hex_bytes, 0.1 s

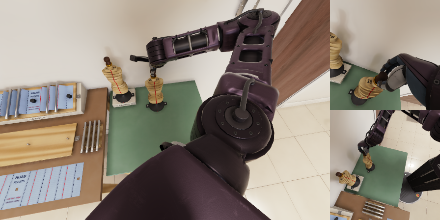R -55 440 451, -17 99 2, 9 0 100, 21, tips 11 20 104, 20 54 105, 5 55 104, -8 36 48, -18 35 43. Base. Head -49 61. Camera 734, 0 87 49, 100 0 0

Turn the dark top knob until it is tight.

8087F580D83C7D6671AFB8037DD8037F88257FF80081A801800800800800800800800800800800800
